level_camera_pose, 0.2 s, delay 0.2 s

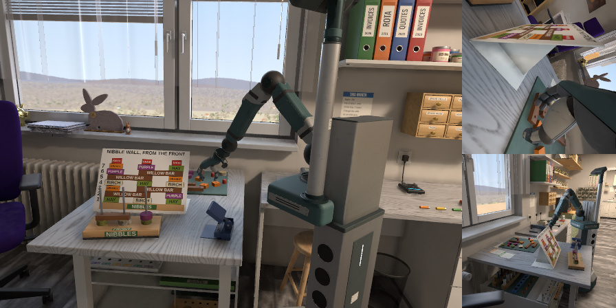R -95 475 1443, 7 93 36, -98 0 20, 50, tips 15 14 124, 23 79 126, 6 79 125. Base. Camera 1341, 1 23 97, 100 -4 0
R476619611507593536402500520050t500500500i500500500m500500500 B500500500

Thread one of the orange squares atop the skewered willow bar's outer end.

R470626634510593536404500527050i500500499
